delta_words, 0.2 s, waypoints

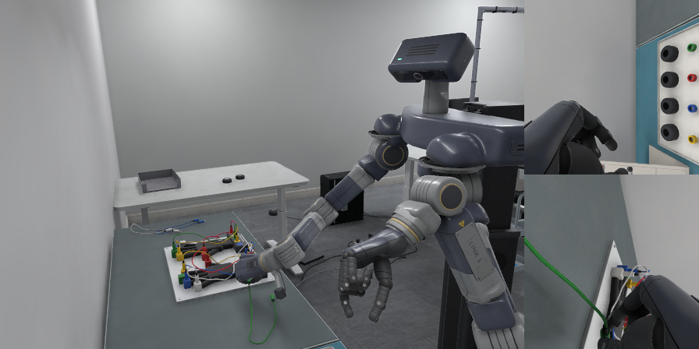R -67 623 1074, -4 73 69, -100 -2 -3, 0, tips 14 35 125, 16 57 127, 6 44 64, -9 40 58, -21 41 52. L 147 378 546, -20 77 -61, 95 0 -32, 12, tips 15 -28 125, 15 -67 126, 6 -44 74, -10 -40 66, -22 -39 59. Base. Camera 1451, -1 25 97, 100 4 0

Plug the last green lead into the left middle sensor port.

R left 25 up 16 away 11 tipnear 8 cw 3 close 1t502510497i501489497m500500500r499501499l501500500 L right 0 open 1t500500500i500500500m500500500r500500500l500500500 B500500500
